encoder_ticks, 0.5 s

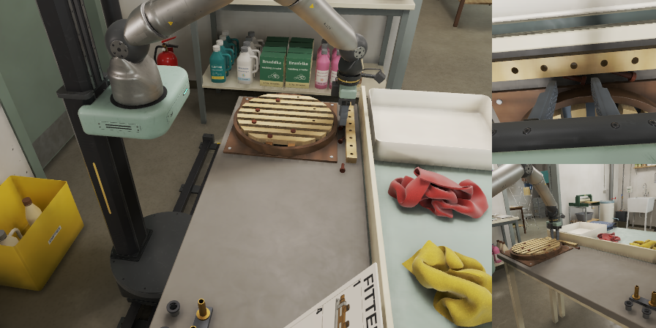R joints 1 57 20 80 -23 48 26, 643 123 41, 0 0 -100, 0 -100 0, 44. Torso joints 550. Base. Camera 545 -972 703, -15 77 -62, 98 17 -2
2060,2692,2279,2956,1785,2592,2348,44,550,0,0,2048

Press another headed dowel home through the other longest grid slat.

2056,2703,2274,2957,1782,2578,2351,44,550,0,0,2048
